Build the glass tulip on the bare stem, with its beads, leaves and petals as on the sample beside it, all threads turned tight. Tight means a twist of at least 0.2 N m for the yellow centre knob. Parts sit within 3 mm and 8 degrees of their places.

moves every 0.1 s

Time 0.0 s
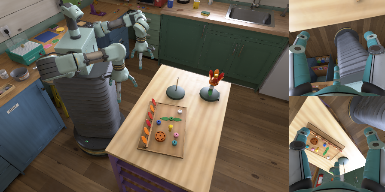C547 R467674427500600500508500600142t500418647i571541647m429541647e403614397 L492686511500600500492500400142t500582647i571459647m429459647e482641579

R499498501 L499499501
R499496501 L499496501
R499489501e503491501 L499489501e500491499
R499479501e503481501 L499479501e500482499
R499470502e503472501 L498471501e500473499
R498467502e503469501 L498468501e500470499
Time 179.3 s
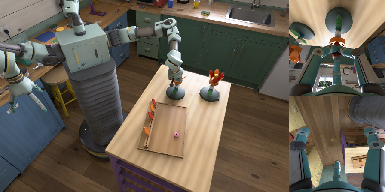C547 R366662391500600500587500549142t500418647i571541647m429541647e305601427 L551701480523587543405530491001t500508645i506499644m490495647e536633523

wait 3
Lt500492496i491504495m511508494
Lt500501500i499500500m501500500
Lt500502500i501499500m499499500
L500500502t500503500i502499500m498499500
Lt500503499i503498499m497499499
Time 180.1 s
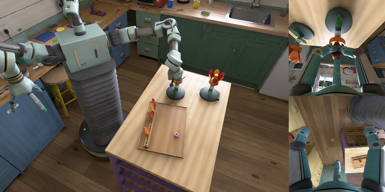C547 R366662391500600500587500549142t500418647i571541647m429541647e305601427 L551701480523587544405530491006t500511646i508498645m488493648e536633523

Lt500505500i506496500m496498499
Lt500505500i506495501
Lt500504501i505495502
Lm499499500
Lt500501501
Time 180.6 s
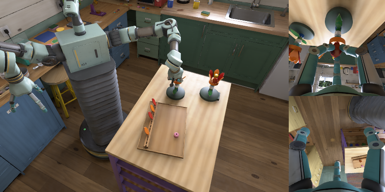C547 R366662391500600500587500549142t500418647i571541647m429541647e305601427 L551701480523587544405530491018t500516646i514493646m484491647e536634523

Li501499501
hold
hold
L498493498
L495485494t500504500i503498500m497498500
L490473487
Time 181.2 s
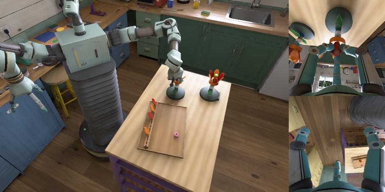C547 R366662391500600500587500549142t500418647i571541647m429541647e305601427 L551700479523587544405530491020t500518647i515492647m484491647e536633523

L484464478499499499500i503498500
L474462466496498497500
L465467455493496495500
L457478447489493493500
L453489442486490491500e488503456
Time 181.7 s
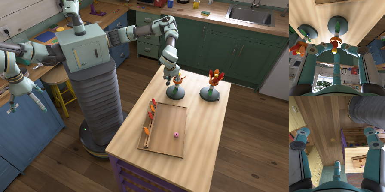C547 R366662391500600500587500549142t500418647i571541647m429541647e305601427 L543689468525588540406533487026t500521647i518490647m481489647e532625513

L451500441483489491500e489511455
L450507440482488490500e489518454
L451512441481488491500
L451516442480487492500
L452521442480487492500
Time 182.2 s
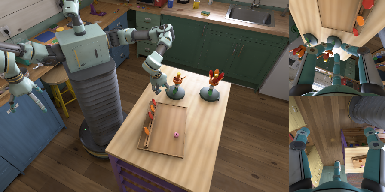C547 R366662391500600500587500549142t500418647i571541647m429541647e305601427 L525690445532591525414539466027t500521647i518490647m481489647e527631496

L453524443479487493500
L454528443479487494500
L456531444479487494500
L458536446479487495500
L460539448479488496500e472532459
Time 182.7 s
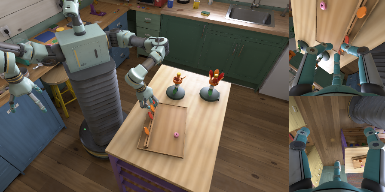C547 R366662391500600500587500549142t500418647i571541647m429541647e305601428 L506701420538592505427533440027t500521647i518490647m481489647e519642478

L465543453481490497500e473533464
L471545458484492498500e473529468
L480544468489494499500e478526476
L488540477493496499500
L494531486
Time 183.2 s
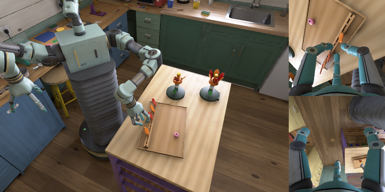C547 R366662391500600500587500549142t500418647i571541647m429541647e305601428 L495718404541591492435523427027t500521647i518490647m481489647e509652467

L497522492
L499512496
L500505499499500500500
L500501501
hold
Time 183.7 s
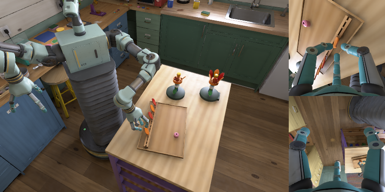C547 R366662391500600500587500549142t500418647i571541647m429541647e305601428 L494724401542590491436522426027t500521647i518490647m481489647e507656465

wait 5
L501499502
hold
L502499502
hold
L501498502
hold
hold
L502502501
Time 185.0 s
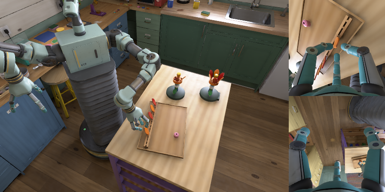C547 R366662391500600500587500549142t500418647i571541647m429541647e305601428 L495724401541591491436522426027t500521647i518490647m481489647e508656465

L504507500
L507513499
L509517499
L509517499e499507500
L508515500e499505500
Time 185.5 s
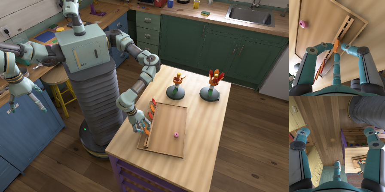C547 R366662391500600500587500549142t500418647i571541647m429541647e305601428 L497729400541591491436522426027t500521647i518490647m481489647e508659465

L505509500e499502500
Le499503500
hold
Lt500495500i496502500m504502500
Lt500494500m504503500
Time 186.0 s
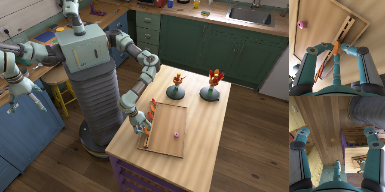C547 R366662391500600500587500549142t500418647i571541647m429541647e305601428 L498731400541591490436521426023t500519647i517490647m483490647e508659465

Li495502500m504503500
Lt500494500i495503500m505503500
Lt500494500i495503500m505502500
Lt500494500i495503500m505502500
Lt500494500i495503500m505503500
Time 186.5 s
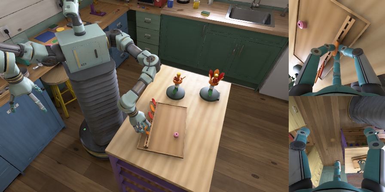C547 R366662391500600500587500549142t500418647i571541647m429541647e305601428 L498731400541591490436521426009t500511647i511493647m489493647e508659465

Lt500500499i499501499m505503499
Lm505503499
Lm506503499
Lt500498499i497501498m502501499
Lt500492497i489506495m508504495
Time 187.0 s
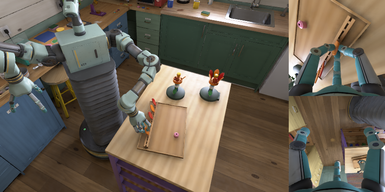C547 R366662391500600500587500549142t500418647i571541647m429541647e305601428 L498731400541591490436521426006t500511646i512494647m492497647e508659465

Lt500487494i482510490m515508489
Lt500484491i478512485m520510485
hold
Lt500486492i479512486m519509487
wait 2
L500492501
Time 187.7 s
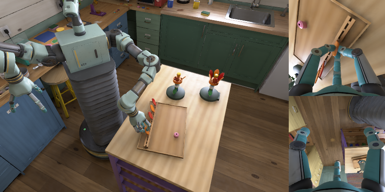C547 R366662391500600500587500549142t500418647i571541647m429541647e305601428 L498731400541591490436521426001t500507645i510494646m494498645e508659465

L501485502
L502472504
L503461510
L508452521500499501500m518508488
L513446532500498500500
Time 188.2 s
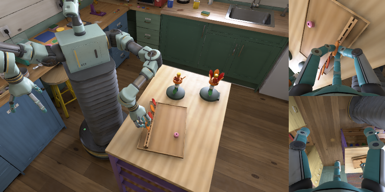C547 R366662391500600500587500549142t500418647i571541647m429541647e305601428 L499720403541591490436521426001t500507645i510494646m494498645e510652467

L518446544500496500500
L521448551500495500500
L523452557500493500500
L524455559500492500500
L525458561500491499500
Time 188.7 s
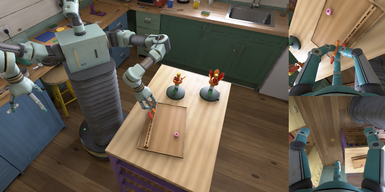C547 R366662391500600500587500549142t500418647i571541647m429541647e305601428 L508701422542590493442521421001t500507645i510494646m494498645e521638482

L526460562501491499500i479513485m518507488
L526462563501491499500
L527463564501491500500
L527466565501491500500
L527467566500491499500
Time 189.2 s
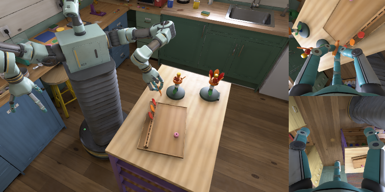C547 R366662391500600500587500549142t500418647i571541647m429541647e305601428 L517688444543590498451522416001t500507645i510494646m494498645e530628504

L528470567500491499500
L528472567500491499500
L529476568501491499500m518506488
L531481567501491499500
L533492565501492498500
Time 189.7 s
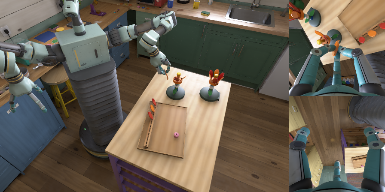C547 R366662391500600500587500549142t500418647i571541647m429541647e305601427 L530678471544590503462522410001t500507645i510494646m494497645e534624530

L534505561500492498500
L532521549500493499500
L529534536500495499500
L523539523
L518537514501498499500m518505489
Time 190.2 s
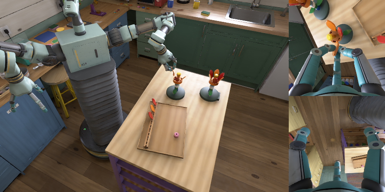C547 R366662392500600500587500549142t500418647i571541647m429541647e305601427 L541686487545589506469522408001t500507645i510494646m494497645e536634550

L512529509
L508520506
hold
hold
L500501501
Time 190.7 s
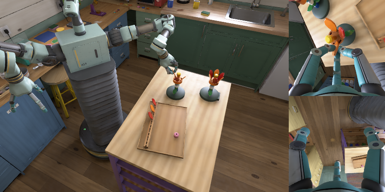C547 R366662392500600500587500549142t500418647i571541647m429541647e305601427 L544694489546589507470523408001t500507645i510494646m494497645e536639552

hold
hold
hold
L499498501
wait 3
Li478514484m518504489
L498499500
hold
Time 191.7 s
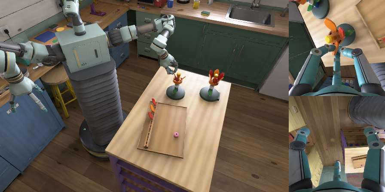C547 R366662391500600500587500549142t500418647i571541647m429541647e305601427 L544694489546589507470523407001t500507645i510494646m494497645e536639552

hold
hold
L499498501
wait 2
L499501500501500502500t499487492m518503490
L499504499502500503500
L499507498
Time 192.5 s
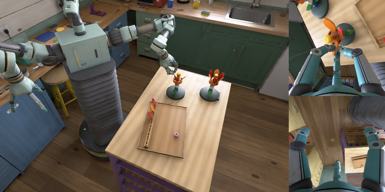C547 R366662392500600500587500549142t500418647i571541647m429541647e305601427 L544695489544589508470524408001t500507645i510494646m494497645e537639552

L499507499
L499506500
hold
hold
L499499501
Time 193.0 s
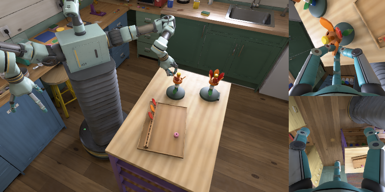C547 R366662391500600500587500549142t500418647i571541647m429541647e305601427 L544697488543590509469524408001t500507645i510494646m494497646e537639551

hold
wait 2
L499502501
L499505501
L499508501
L499509501500499500500
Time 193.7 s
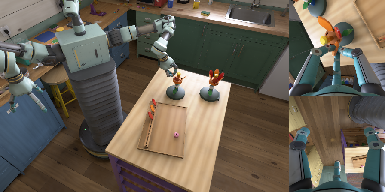C547 R366662391500600500587500549142t500418647i571541647m429541647e305601427 L544699488543590509469524408001t500507645i510494646m494497646e537640551

hold
Lt499487493i477514483
hold
hold
L499499501
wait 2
Lt500493497i488508493m509502496
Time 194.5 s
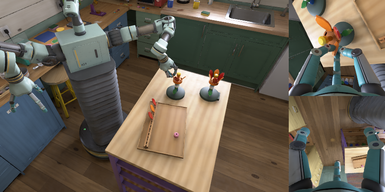C547 R366662391500600500587500549142t500418647i571541647m429541647e305601427 L544700488543590510470524408001t500507645i510494646m494497646e537641550

Lt500501500i499500500m501500500
Lt500501500i501499500m499499500
L500499501t500503500i502499500m498499500
Lt500503499i502499499m497498499
Lt500507500i504498499m493496500
Lt500507500i505498499m493495500
